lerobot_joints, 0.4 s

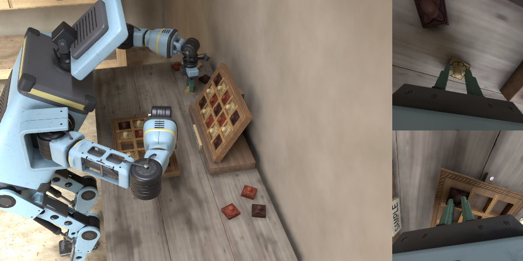R joints 118 43 -91 121 -93 89 138, 430 -164 52, 0 0 -100, -87 -50 0, 18. L joints 115 38 -87 68 -95 88 -145, 635 304 31, 0 0 -100, 8 -100 0, 36. Torso joints 350. Base. Camera 260 -1352 1238, 18 73 -66, 98 -22 3
{"right_j1.pos": 118.1, "right_j2.pos": 43.3, "right_j3.pos": -90.6, "right_j4.pos": 121.1, "right_j5.pos": -93.0, "right_j6.pos": 88.7, "right_j7.pos": 137.9, "right_grip.pos": 16, "left_j1.pos": 114.9, "left_j2.pos": 37.7, "left_j3.pos": -86.6, "left_j4.pos": 67.9, "left_j5.pos": -94.5, "left_j6.pos": 87.6, "left_j7.pos": -145.1, "left_grip.pos": 32, "t1.pos": 350.1, "forward.pos": 0.0, "left.pos": 0.0, "turn_left.pos": 0.0}

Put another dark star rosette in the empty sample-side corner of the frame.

{"right_j1.pos": 116.9, "right_j2.pos": 43.3, "right_j3.pos": -91.3, "right_j4.pos": 120.9, "right_j5.pos": -94.6, "right_j6.pos": 87.8, "right_j7.pos": 137.8, "right_grip.pos": 0, "left_j1.pos": 114.9, "left_j2.pos": 37.7, "left_j3.pos": -86.6, "left_j4.pos": 67.9, "left_j5.pos": -94.5, "left_j6.pos": 87.6, "left_j7.pos": -145.0, "left_grip.pos": 32, "t1.pos": 350.2, "forward.pos": -0.1, "left.pos": -0.1, "turn_left.pos": 0.0}
